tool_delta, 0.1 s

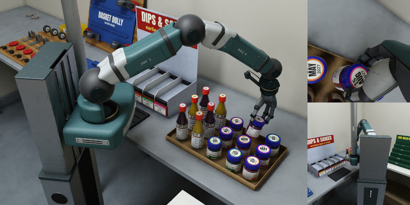R 389 841 1036, -44 86 -27, 76 51 39, 48, tips 15 17 124, 23 79 125, 6 81 125. Base. Camera 963, -2 58 81, 100 3 0

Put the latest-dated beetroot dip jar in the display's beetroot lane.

R512468454504523530485t501515497i499492499m500489498
